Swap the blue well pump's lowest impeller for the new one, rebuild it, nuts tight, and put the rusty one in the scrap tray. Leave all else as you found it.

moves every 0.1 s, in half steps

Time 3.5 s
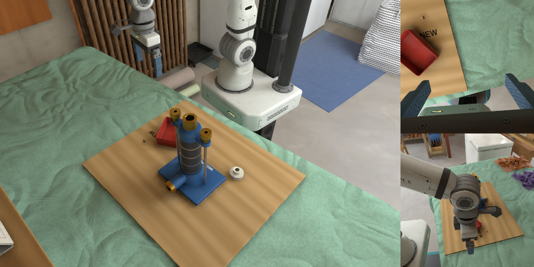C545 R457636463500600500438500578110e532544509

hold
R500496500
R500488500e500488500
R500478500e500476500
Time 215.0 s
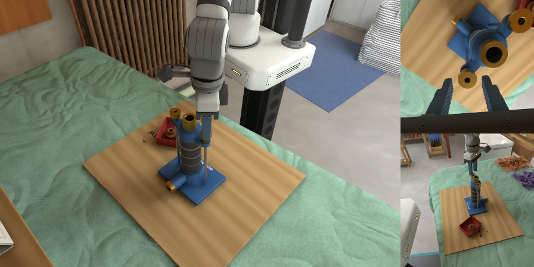C545 R504626377500600501498499600042e522514453

R500540502
R500520500
R500506500
hold
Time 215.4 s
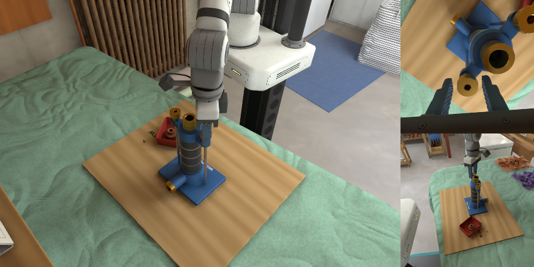C545 R504630377500600500498500600042e522516450

hold
R500500500500498500460
R498500500500498500460
R500500500500500500460
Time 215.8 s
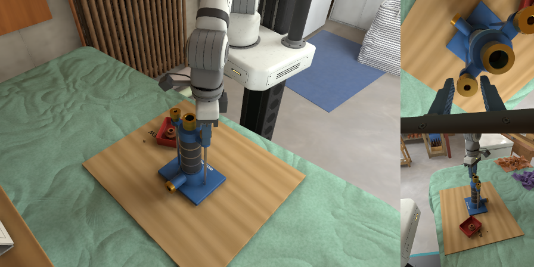C545 R504630377500600500497500600033e522516450

R500498500500502500462
hold
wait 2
R500498500500506500500
R500498500500512500500
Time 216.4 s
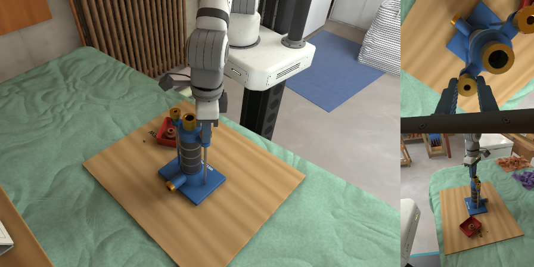C545 R504630377500600500498500600026e522516450

R500498500500512500500
R500498500500516500500
R500498500500538500500
R500498500500562500500
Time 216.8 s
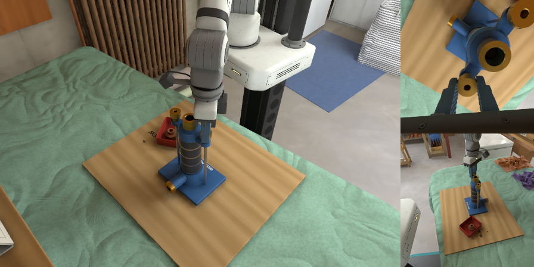C545 R504630377500600500512500599026e522516450

R500498500500574500500
R500498500500572500500
R500500500500546500500
hold
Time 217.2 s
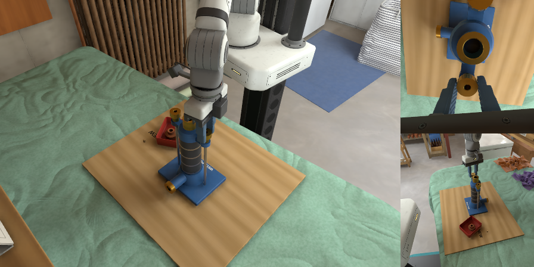C545 R504630377500600500554500584028e522516450

R500500500500506500500
hold
hold
R500500500500502500540
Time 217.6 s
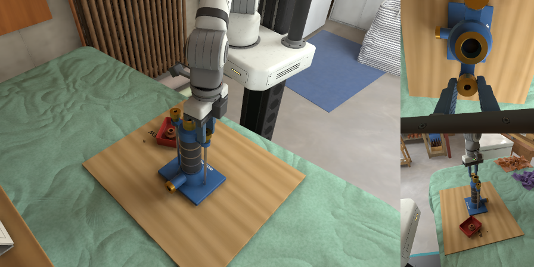C545 R504630377500600500555500583028e522516450

R500500500500502500540
R500500500500502500540
R500500500500500500540
R500500502500500500539
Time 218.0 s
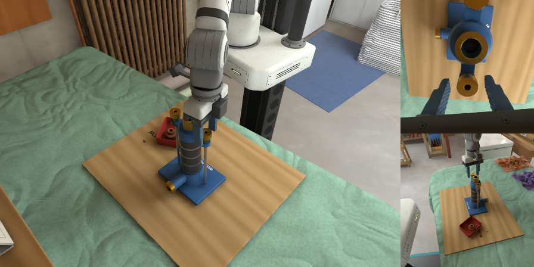C545 R504630377500600500555500583055e522516450

hold
R500498500
hold
hold
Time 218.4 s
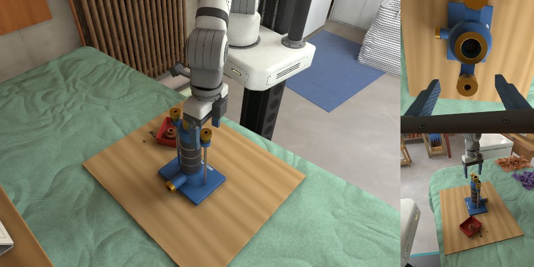C545 R504630377500600500556500583080e522516450

hold
R500496500
R500482500
R500462502500498500500
R501440504500488502500
